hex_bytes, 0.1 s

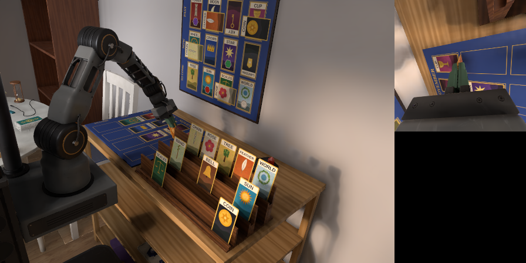R -77 529 1152, 48 87 -4, -70 36 -62, 0. Base. Camera 635, 3 44 90, 100 -6 0

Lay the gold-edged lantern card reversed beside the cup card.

8008157FE8297F980F930800800800
